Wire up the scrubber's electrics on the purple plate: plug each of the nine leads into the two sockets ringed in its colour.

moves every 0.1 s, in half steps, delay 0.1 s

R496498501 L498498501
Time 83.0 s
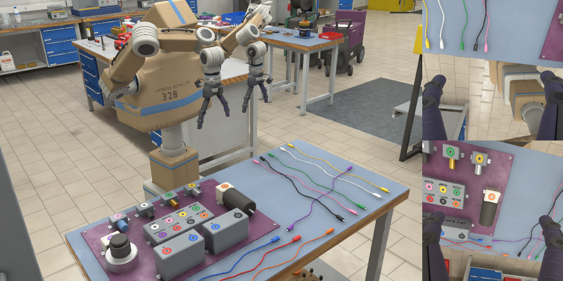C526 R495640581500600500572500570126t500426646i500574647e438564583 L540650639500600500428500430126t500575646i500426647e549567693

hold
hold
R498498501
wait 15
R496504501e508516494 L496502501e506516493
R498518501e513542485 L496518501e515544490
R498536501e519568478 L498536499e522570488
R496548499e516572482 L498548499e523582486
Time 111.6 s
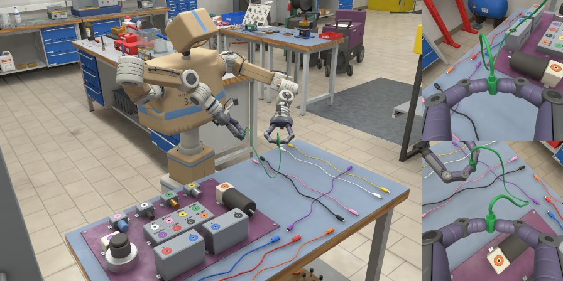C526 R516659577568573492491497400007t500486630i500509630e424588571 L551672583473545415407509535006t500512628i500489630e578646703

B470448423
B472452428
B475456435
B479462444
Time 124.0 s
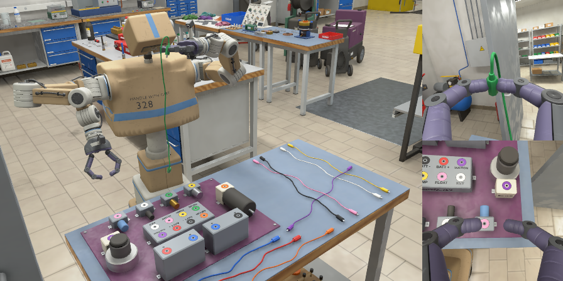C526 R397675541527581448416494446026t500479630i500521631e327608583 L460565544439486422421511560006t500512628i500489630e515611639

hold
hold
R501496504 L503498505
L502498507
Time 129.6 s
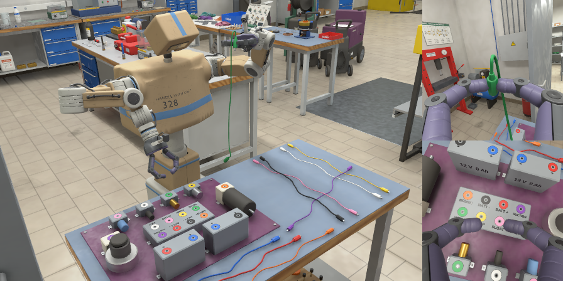C526 R454675539539581457432494427026t500479630i500521631e375607562 L514565558460486410408511539006t500512629i500489630e544612663

B503505510
B503505510
B503504509
B503504509
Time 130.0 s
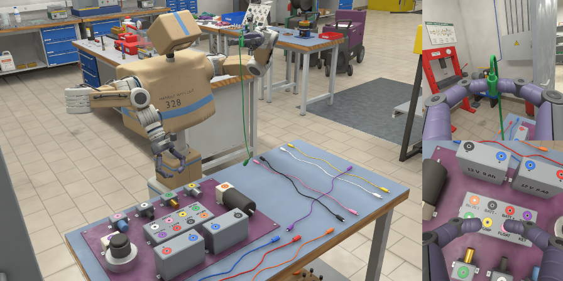C526 R460675540540581458434494425026t500479630i500521631e381607561 L520565560462486408407511536006t500512629i500489630e547612666

B503504509
B503505509
B503504509
B503504508
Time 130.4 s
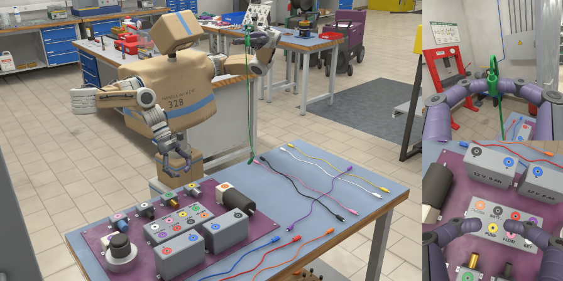C526 R466675541541581459436494424026t500479630i500521631e386607559 L525565562465486408407511534006t500512629i500489630e550612669

B503504508
B502504507
B502504507
B502503507
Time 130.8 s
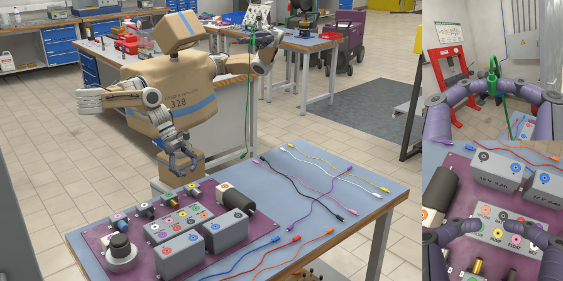C526 R471675541542581460438494422026t500479630i500521631e391608558 L530565564467486407406511532006t500512629i500489630e552612672

B502503507
B502503506
B502503505
B502502504
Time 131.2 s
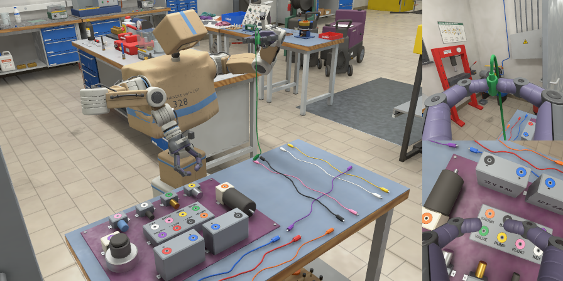C526 R475675542543581461439494421026t500479630i500521631e395607557 L534565566469486406405511530006t500512629i500489630e554612674

B501502504
B501502504
hold
B501501502
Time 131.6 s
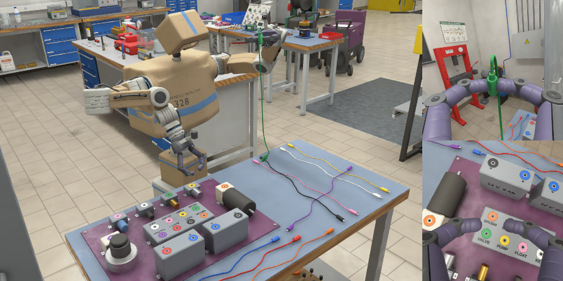C526 R478675543543581461440494420026t500479630i500521631e397608557 L536565567470486406405511529006t500512629i500489630e555612675

hold
hold
B501501503
B505507515
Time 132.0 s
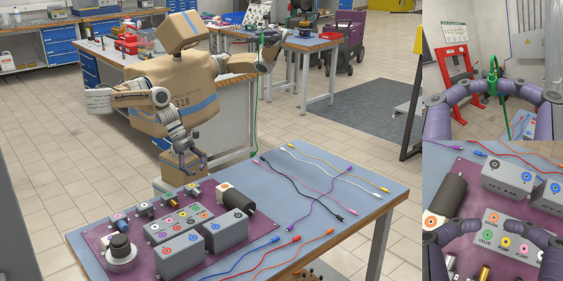C526 R479675543544581461440494420026t500479630i500521631e398608557 L537565568470486406405511528006t500512629i500489630e555612676

R501496504499500502500 B510516532
B514523546
R508496507 B515524548
B512519537
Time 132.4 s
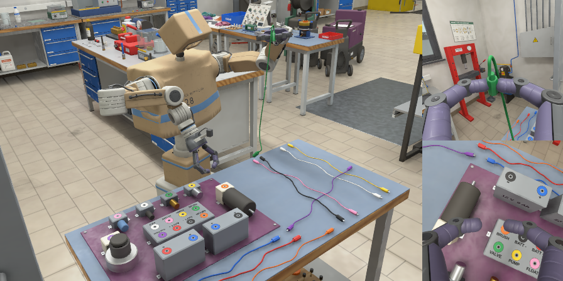C526 R495675547546581465447493416026t500479630i500521631e416607555 L551565576478486404403511521006t500512629i500489630e562612686

B506510519
hold
hold
hold
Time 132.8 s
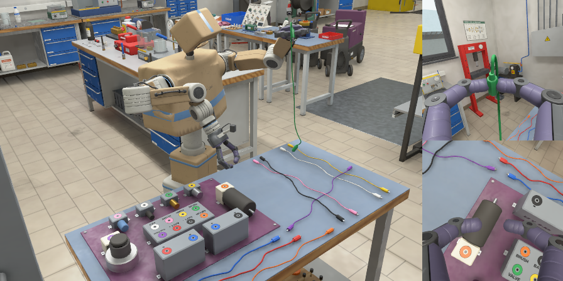C526 R511675552548582468453493412026t500479630i500521631e429607554 L565565586484485402402511514006t500512629i500489630e567612694

hold
hold
hold
hold
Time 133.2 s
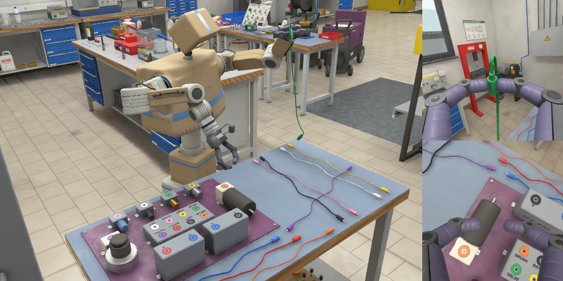C526 R511675551548582468453493412026t500479630i500521631e429607554 L564565585484486402402511514006t500512629i500489630e567612694

hold
hold
hold
hold
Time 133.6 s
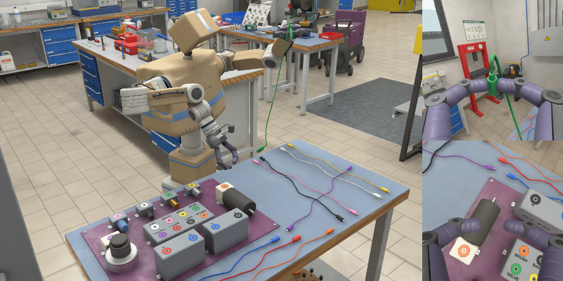C526 R510675551548581468453493412026t500479630i500521631e429607554 L564565585484486402402511514006t500512629i500489630e566612694

hold
hold
hold
hold
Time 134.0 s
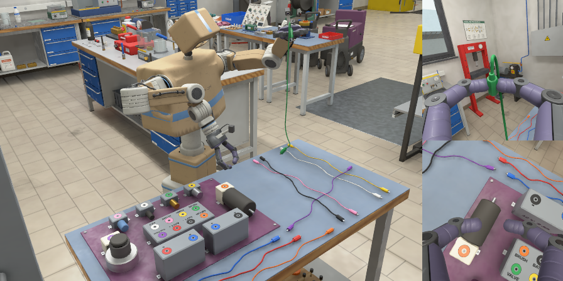C526 R510675551548581468453493412026t500479630i500521631e429607554 L564565585484486402402511514006t500512629i500489630e566612694

hold
hold
R502498507506508495500 L498500506501500498500
R505502510515518492500 L500502506502498494500
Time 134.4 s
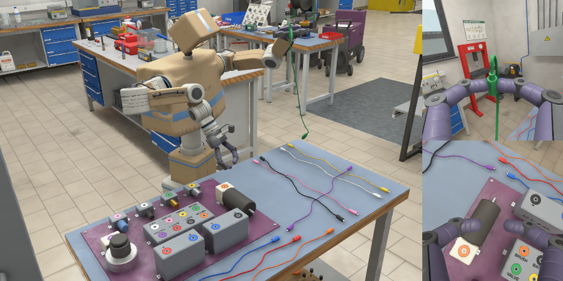C526 R510675551548581468453493412026t500479630i500521631e429607554 L564565585484486402402511514006t500512629i500489630e566612694

R512508516529532486500 L505506506503496490500
R515510519539544482500 L508510507505494489500
R519512522544552479500 L508512507506492487500
R519514527548556479500 L508512509507492483500
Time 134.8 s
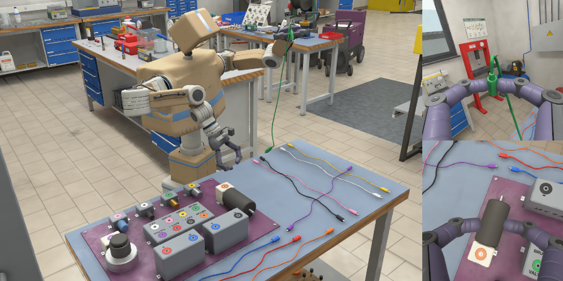C526 R513677554549583472436513424026t500479630i500521631e430609553 L565567585486489402402516512006t500512629i500489630e567611695

R519514527550558479500 L508514509509492484500
R518512524551558482500 L506514508508494486500
R520512525551558482500 L507514506508494486500
R520512525551558484500e509510498 L508512507507494483500
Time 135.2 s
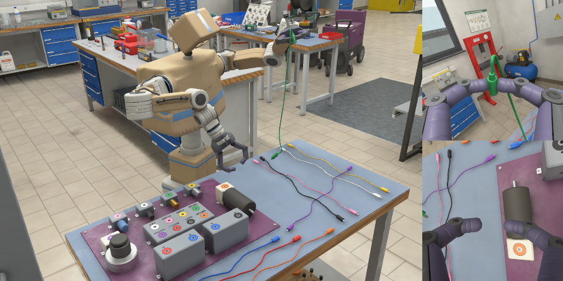C526 R517680559551584481417543465026t500479630i500521631e432612553 L567570586490495401404526508006t500512629i500489630e568610696

R520512525553558484500 L510512507507492483500
R518510524552558486500 L508514509507492483500
R518510524551558488500 L506514508508494486500
R518510524553560490500 L506514508508494486500
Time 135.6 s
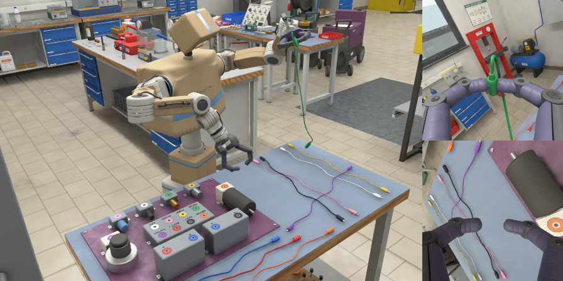C526 R521683563554583490419555518026t500479630i500521631e433615552 L569574586495501400407536505006t500512629i500489630e568608698

R520510525553558490500 L508512507507494483500
R519512527555558491500 L508512509507494483500
R518510524554556493500 L508514509508494486500
R518510524554558493500 L508514509508494486500
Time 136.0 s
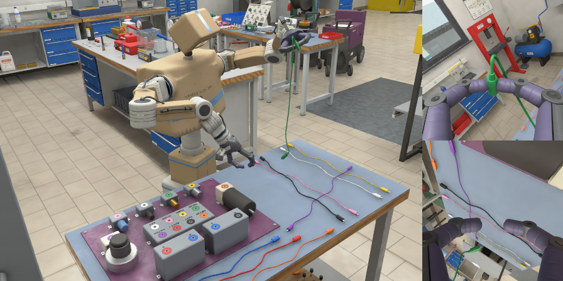C526 R525686568557582498440543568026t500479630i500521631e434619552 L571577587500507400411546504006t500512629i500489630e569607699

R519508522554556495500 L508512509509494484500
R519510522556558495500 L508514509509494484500
R517508522557556498500e506520500 L508512509507494483500
R516510523559556498500e502516499 L508514509507494483500
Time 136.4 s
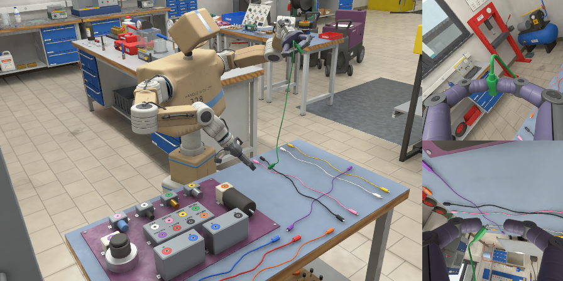C526 R529689572561579506475512596026t500479630i500521631e435624551 L573581587505513401417555503006t500512629i500489630e569605700

R517508522557554498500 L508512509508494486500
R515510519556554500500 L508514509508496486500
R514510517558556500500 L508514509509496484500
R513510518558554502500 L510514509509496484500
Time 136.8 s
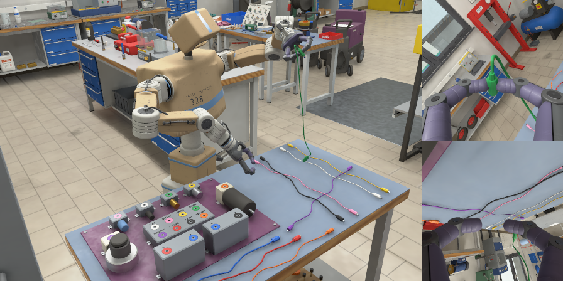C526 R533691576565575513514472595026t500479630i500521631e436628551 L575584588510518402423564503006t500512629i500489630e569604701

R513510518558552502500 L508512509508494486500
R513508518560552503500 L508512509509494484500
R512510516561554505500 L508514509509496484500
R511510514561552505500 L508514509509496484500
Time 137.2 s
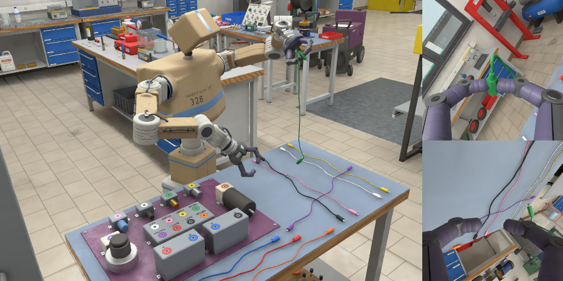C526 R536694580569570518547438563026t500479630i500521631e435633552 L577588589516522404431572505006t500512629i500489630e569603701

R513510514561552505500 L507514510508496486500
R511510514561552505500 L507512510508494486500
R510510515560550507500e501524504 L508512509509494484500
R509510513562548508500e499522504 L508512509509496484500
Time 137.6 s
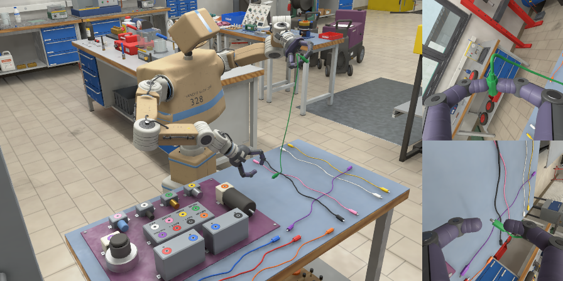C526 R538696582573565521564424512026t500479630i500521631e435639553 L580591590522526406439579508006t500512629i500489630e569602702

R509512513565548506500e498526506 L508514509511496484500
R507510512562548508500 L509514511510496486500
R507510512562548508500 L507512510508496486500
R507510512562546508500 L507514510509496484500
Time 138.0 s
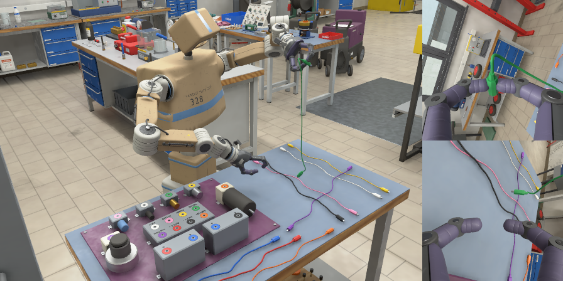C526 R540699584577560523563435457026t500479630i500521631e434644553 L582594591528530409448584512006t500512629i500489630e568601702

R507512512565546506500 L508512509509496484500e496490501
R507510510567546507500 L508512509511496484500
R507510510562542508500 L507512510510496486500
R505508510556538508500 L507512510508498488500
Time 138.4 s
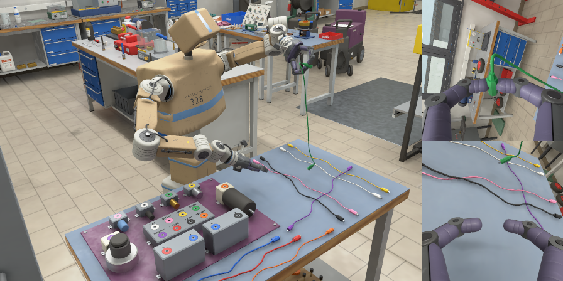C526 R542702586581554523545468416026t500479630i500521631e432650555 L584598593533533412457589516006t500512629i500489630e568599702

R504504509540528505500 L506508508505498491500
R502502507524518503500 L504502507504498495500
R501500504513508500500
L499498504
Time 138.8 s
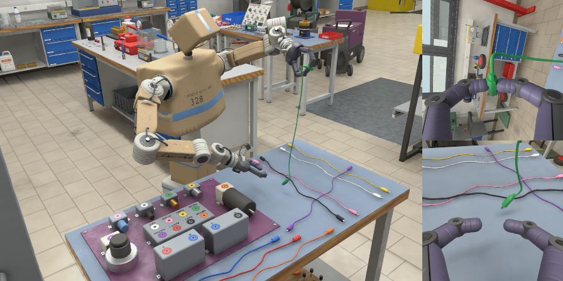C526 R543703587583551522527498404026t500479630i500521631e432655557 L585600594537534414463591520006t500512629i500489630e568599703

R499498504500500500500
hold
R499496504
hold
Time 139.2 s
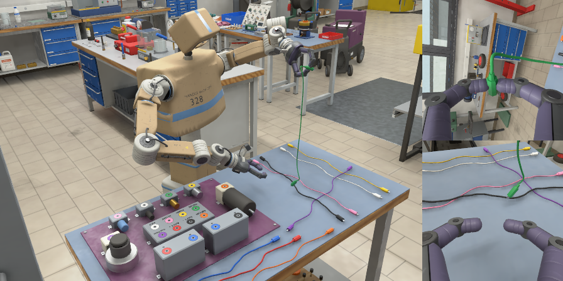C526 R543704587584550522525500403026t500479630i500521631e432655557 L585600593537534414463591520006t500512629i500489630e567599702

R499496502
R501496502
L500496506
R501496502
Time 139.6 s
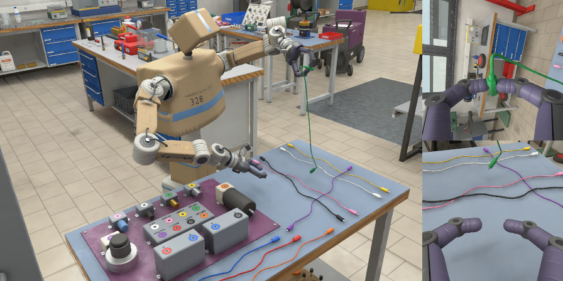C526 R543704587584550522525500403026t500479630i500521631e432655557 L585600593537534414463591520006t500512629i500489630e567599702

hold
hold
hold
hold
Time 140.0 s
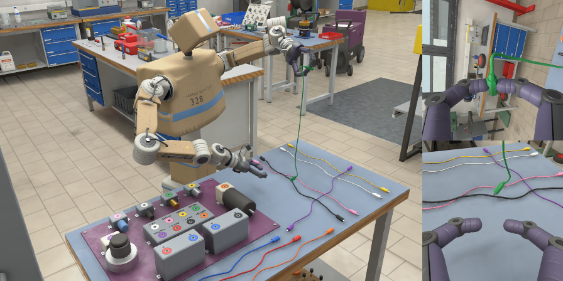C526 R544703587584550522525500403026t500479630i500521631e432655557 L585600594537534414463591520006t500512629i500489630e568599703

hold
hold
hold
hold
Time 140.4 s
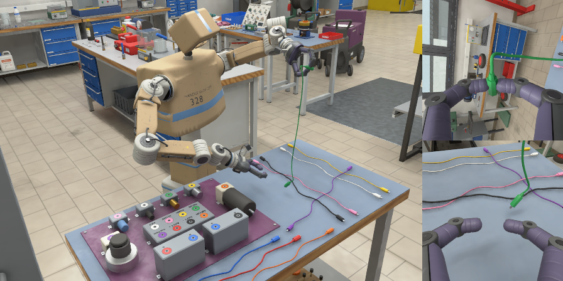C526 R544703587584550522525500403026t500479630i500521631e432655557 L585600594537534414463591520006t500512629i500489630e568599703

hold
hold
hold
hold
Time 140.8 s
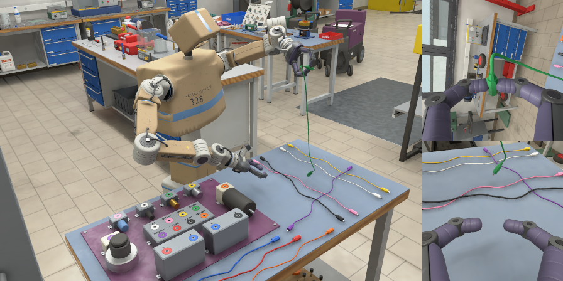C526 R544703587584550522525500403026t500479630i500521631e432655557 L585600594537534414463591520006t500512629i500489630e568599703

hold
hold
hold
hold
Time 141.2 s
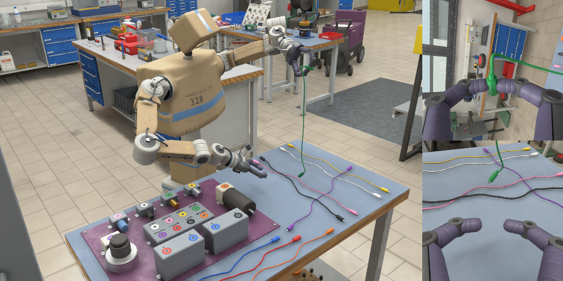C526 R544703587584550522525500403026t500479630i500521631e432655557 L585600594537534414463591520006t500512629i500489630e568599703

hold
hold
hold
hold
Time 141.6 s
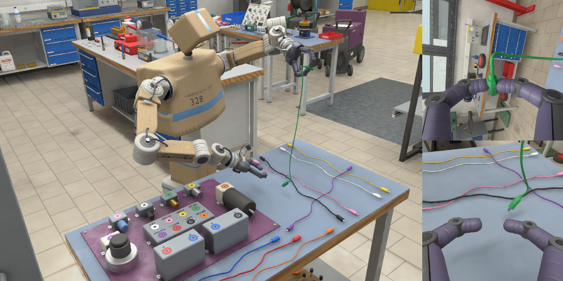C526 R544703587584550522525500403026t500479630i500521631e432655557 L585600594537534414463591520006t500512629i500489630e568599703

hold
L499506504
L499514504
L499524504
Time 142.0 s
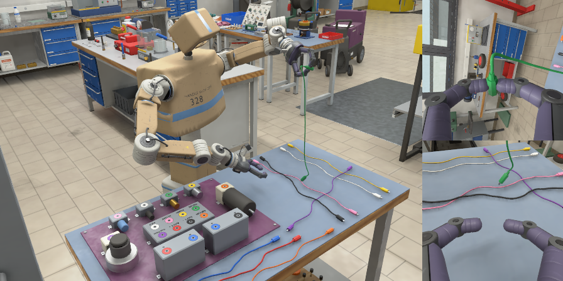C526 R544703587584550522525500403026t500479630i500521631e432655557 L585600594537534414463591520006t500512629i500489630e568599703

L499528504
L499524504
L499514504
L497506503
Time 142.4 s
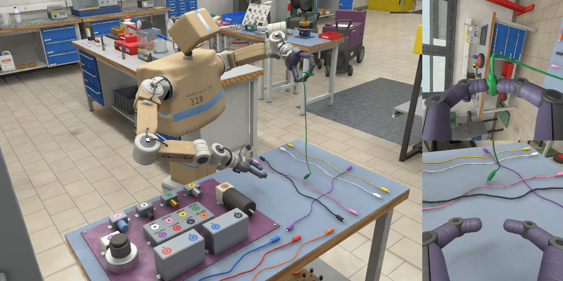C526 R544703587584550522525500403026t500479630i500521631e432655557 L585606594538534414463591520006t500512629i500489630e570603703

hold
hold
hold
hold
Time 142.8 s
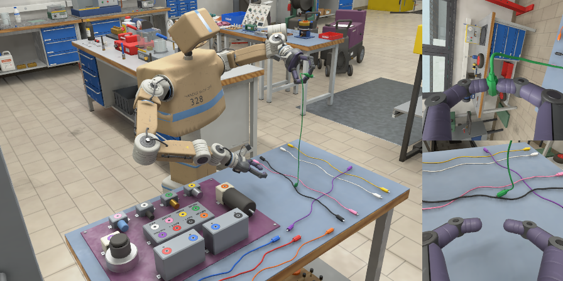C526 R544703587584550522525500403026t500479630i500521631e432655557 L585607593537534414463591520006t500512629i500489630e570603703

hold
hold
hold
hold
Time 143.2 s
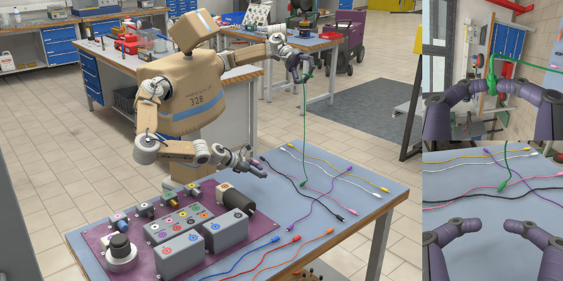C526 R544703587584550522525500403026t500479630i500521631e432655557 L585607593537534414463591520006t500512629i500489630e570603703

hold
hold
hold
hold
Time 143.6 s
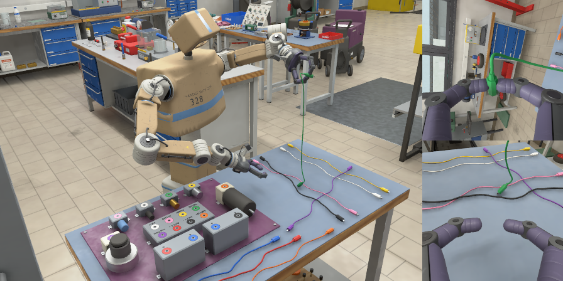C526 R544703587584550522525500403026t500479630i500521631e432655557 L585607593537534414463591520006t500512629i500489630e570603703

hold
hold
hold
hold
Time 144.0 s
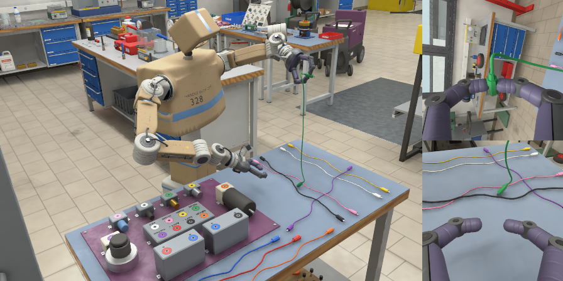C526 R544703587584550522525500403026t500479630i500521631e432655557 L585607593537534414463591520006t500512629i500489630e570603703

hold
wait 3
R517502505501506504500
R538506507500514513500
R555510510502524521500
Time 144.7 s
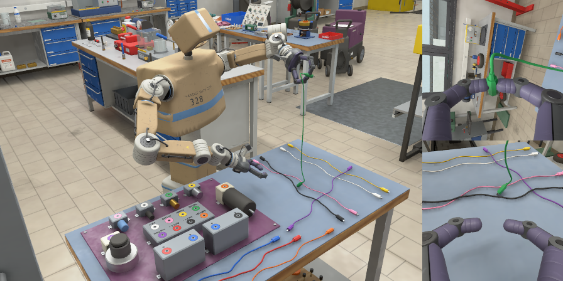C526 R545704587584551521524501403026t500479630i500521631e433655557 L585607593537534414463591520006t500512629i500489630e570603703

R561512512503530526500e593512523
R564510510505536526500e596556555
R562510508508542529500e602590594
R552516507511544532500e607584617
